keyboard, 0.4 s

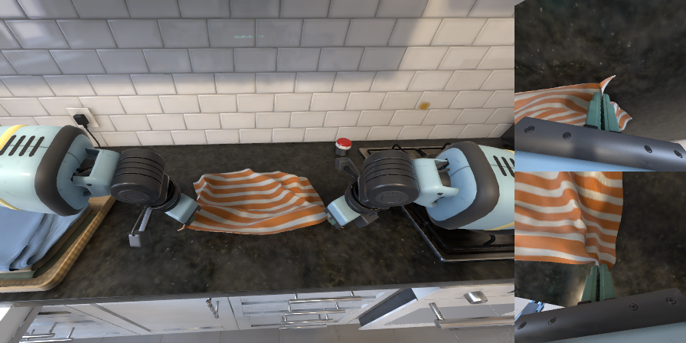R 200 413 279, -6 96 28, 88 -8 47, 3. L -176 412 283, 8 96 28, -88 -7 47, 2. Base. Head 0 42. Camera 1410, 0 67 74, 100 0 0

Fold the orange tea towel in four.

R> f24 s32 k3 e1 j1 x3 L> a1 f24 s30 k3 x2
